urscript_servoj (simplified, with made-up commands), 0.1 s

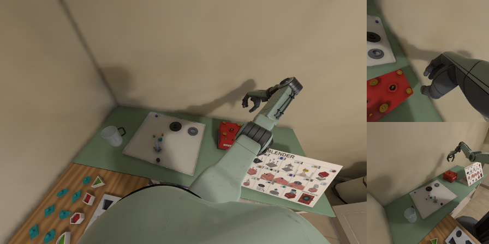R joints 73 68 37 33 -87 -60, 417 -701 318, 0 0 -100, 99 -16 0, 31, tips 19 31 149, 31 81 150, 8 81 150, -13 48 80. Torso joints 742. Base. Head -29 49. Camera 98 -38 869, 57 -31 -76, -48 -88 0
servoj([1.2758, 1.1928, 0.6501, 0.5719, -1.5260, -1.0489])
rq_move(186)
set_thumb([0.019, 0.031, 0.149])
set_index([0.031, 0.081, 0.150])
set_middle([0.008, 0.081, 0.150])
set_ring([-0.013, 0.048, 0.080])
set_torso([0.742])
set_base([0.000, 0.000, 0.0000])
set_head([-0.4991, 0.8607])

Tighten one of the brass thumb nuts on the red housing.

servoj([1.2760, 1.1994, 0.6503, 0.5716, -1.5323, -1.0451])
set_thumb([0.020, 0.031, 0.149])
set_middle([0.009, 0.081, 0.150])
set_torso([0.718])
set_base([0.000, 0.000, -0.0002])
